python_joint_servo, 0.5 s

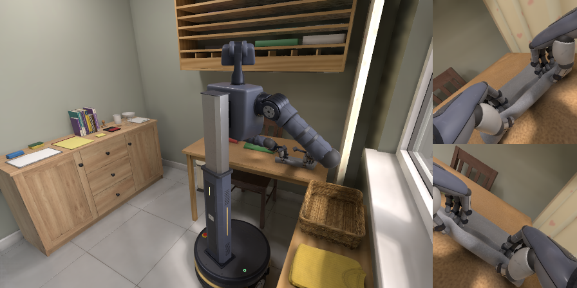R joints 15 52 -50 100 30 -21 32, 496 -204 75, 17 25 -95, 89 37 26, 15, tips 16 28 125, 21 56 126, 4 59 126, -13 57 122, -28 56 110. L joints 32 10 -83 93 -19 -76 92, 455 -77 74, 25 -13 -96, -97 -3 -25, 13, tips 16 -31 125, 21 -60 126, 4 -58 126, -13 -56 122, -28 -58 109. Torso joints 763. Base. Camera -808 -811 788, 60 70 -39, 75 -66 -3
right.servo_j([0.266, 0.906, -0.870, 1.745, 0.515, -0.364, 0.553])
right.gripper.move(0.015)
right.move_thumb(0.016, 0.028, 0.125)
right.move_index(0.021, 0.056, 0.126)
right.move_middle(0.004, 0.059, 0.126)
right.move_ring(-0.013, 0.057, 0.122)
right.move_little(-0.028, 0.056, 0.110)
left.servo_j([0.550, 0.177, -1.456, 1.621, -0.328, -1.328, 1.612])
left.gripper.move(0.013)
left.move_thumb(0.016, -0.031, 0.125)
left.move_index(0.021, -0.060, 0.126)
left.move_middle(0.004, -0.058, 0.126)
left.move_ring(-0.013, -0.056, 0.122)
left.move_little(-0.028, -0.058, 0.109)
torso.move(0.763)
base.move(0.000, 0.000, 0.000)

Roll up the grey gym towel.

right.servo_j([0.355, 0.918, -0.939, 1.747, 0.610, -0.459, 0.532])
right.gripper.move(0.000)
right.move_thumb(0.015, 0.029, 0.124)
right.move_index(0.021, 0.047, 0.125)
right.move_middle(0.004, 0.051, 0.126)
right.move_ring(-0.012, 0.047, 0.121)
right.move_little(-0.028, 0.048, 0.110)
left.servo_j([0.558, 0.188, -1.412, 1.638, -0.220, -1.313, 1.575])
left.gripper.move(0.000)
left.move_thumb(0.015, -0.034, 0.124)
left.move_index(0.022, -0.048, 0.125)
left.move_middle(0.004, -0.054, 0.126)
left.move_ring(-0.013, -0.048, 0.121)
left.move_little(-0.028, -0.050, 0.109)
